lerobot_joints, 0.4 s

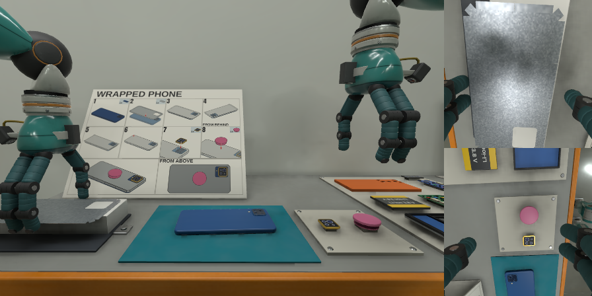R joints 97 65 -62 91 95 -99 -132, 529 -236 137, -1 0 -100, -100 -1 1, 91, tips 0 -55 145, 12 53 146, -12 53 146. L joints 122 68 -117 94 -68 63 40, 521 274 41, -1 0 -100, 100 0 -1, 104, tips 0 61 146, 12 -60 147, -12 -60 147. Torso joints 443. Base. Head 0 8. Camera 197 0 182, 99 0 -14, 0 -100 0
{"right_j1.pos": 97.1, "right_j2.pos": 65.2, "right_j3.pos": -61.6, "right_j4.pos": 91.3, "right_j5.pos": 95.2, "right_j6.pos": -99.4, "right_j7.pos": -131.7, "right_grip.pos": 73, "right_thumb_x.pos": 0.0, "right_thumb_y.pos": -55.1, "right_thumb_z.pos": 145.5, "right_index_x.pos": 11.5, "right_index_y.pos": 53.4, "right_index_z.pos": 146.2, "right_middle_x.pos": -11.5, "right_middle_y.pos": 53.4, "right_middle_z.pos": 146.2, "left_j1.pos": 121.9, "left_j2.pos": 68.2, "left_j3.pos": -117.4, "left_j4.pos": 94.1, "left_j5.pos": -67.8, "left_j6.pos": 63.4, "left_j7.pos": 39.6, "left_grip.pos": 82, "left_thumb_x.pos": 0.0, "left_thumb_y.pos": 60.5, "left_thumb_z.pos": 145.6, "left_index_x.pos": 11.5, "left_index_y.pos": -60.1, "left_index_z.pos": 146.5, "left_middle_x.pos": -11.5, "left_middle_y.pos": -60.1, "left_middle_z.pos": 146.5, "t1.pos": 442.8, "forward.pos": 0.0, "left.pos": 0.0, "turn_left.pos": 0.0, "pan.pos": -0.1, "tilt.pos": 8.1}

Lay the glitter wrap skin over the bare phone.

{"right_j1.pos": 97.1, "right_j2.pos": 65.2, "right_j3.pos": -61.6, "right_j4.pos": 91.3, "right_j5.pos": 95.2, "right_j6.pos": -99.4, "right_j7.pos": -131.7, "right_grip.pos": 73, "right_thumb_x.pos": 0.0, "right_thumb_y.pos": -55.4, "right_thumb_z.pos": 145.5, "right_index_x.pos": 11.5, "right_index_y.pos": 53.8, "right_index_z.pos": 146.2, "right_middle_x.pos": -11.5, "right_middle_y.pos": 53.8, "right_middle_z.pos": 146.2, "left_j1.pos": 121.9, "left_j2.pos": 68.2, "left_j3.pos": -117.5, "left_j4.pos": 94.0, "left_j5.pos": -67.8, "left_j6.pos": 63.4, "left_j7.pos": 39.6, "left_grip.pos": 72, "left_thumb_x.pos": 0.0, "left_thumb_y.pos": 55.5, "left_thumb_z.pos": 145.6, "left_index_x.pos": 11.5, "left_index_y.pos": -52.1, "left_index_z.pos": 146.5, "left_middle_x.pos": -11.5, "left_middle_y.pos": -52.2, "left_middle_z.pos": 146.5, "t1.pos": 442.8, "forward.pos": 0.0, "left.pos": 0.0, "turn_left.pos": 0.0, "pan.pos": -0.1, "tilt.pos": 8.1}
